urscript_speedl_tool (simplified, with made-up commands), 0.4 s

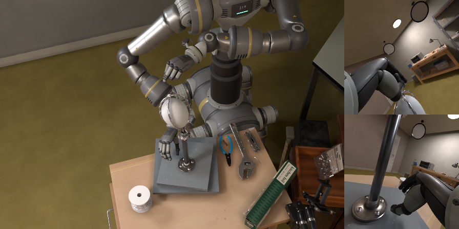R -107 1386 884, 11 78 -61, -58 -45 -68, 41, tips 13 10 104, 18 64 105, 4 64 105, -11 64 102, -23 61 91. L -100 976 929, -55 73 -40, 50 67 54, 0, tips 17 -37 67, 15 -40 105, 5 -37 63, -8 -34 56, -19 -33 50. Camera 1479, -6 78 62, 100 8 0

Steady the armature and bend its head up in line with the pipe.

right: speedl(in_tool([0.000, 0.000, 0.000, 0.00, 0.00, 0.00]), a=5)
right: rq_move(171)
right: set_thumb([0.000, 0.014, 0.000])
right: set_index([0.000, -0.015, 0.000])
right: set_middle([-0.002, -0.015, 0.000])
right: set_ring([0.000, -0.015, 0.000])
right: set_little([-0.001, -0.018, 0.000])
left: speedl(in_tool([0.020, -0.020, 0.109, -0.34, -0.11, 0.40]), a=5)
left: rq_move(255)
left: set_thumb([0.000, 0.000, 0.000])
left: set_index([0.000, 0.000, 0.000])
left: set_middle([0.000, 0.000, 0.000])
left: set_ring([0.000, 0.000, 0.000])
left: set_little([0.000, 0.000, 0.000])
